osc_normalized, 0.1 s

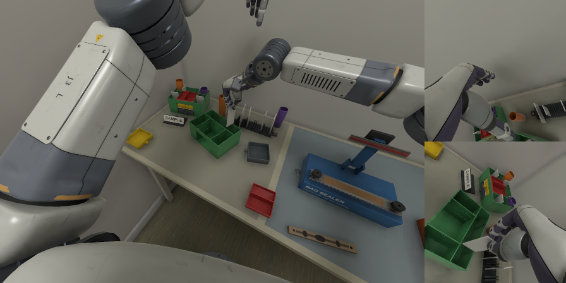R 604 59 196, 11 -5 -99, 56 83 3, 0, tips 15 40 124, 23 54 125, 6 54 125, -10 43 55, -22 42 51. L 719 17 439, 0 0 -100, -100 0 0, 96, tips 15 12 123, 21 -106 124, 4 -106 125, -13 -107 122, -28 -104 102. Base. Head 14 49. Camera 125 19 533, 64 16 -75, 24 -97 0

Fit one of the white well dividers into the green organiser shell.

[0.004, -0.001, -0.008, 0.000, 0.005, -0.003, 1.00, 0.000, 0.000, 0.000, 0.000, 0.000, 0.000, 0.000, 0.000, 0.000, 0.000, 0.000, 0.000, 0.000, 0.000, 0.000, 0.000, 0.000, 0.000, 0.000, 0.000, 0.000, -1.00, 0.000, 0.000, 0.000, 0.000, 0.000, 0.000, 0.000, 0.000, 0.000, 0.000, 0.000, 0.000, 0.000, 0.000, 0.000, 0.000, 0.000, 0.000, 0.000, 0.000]
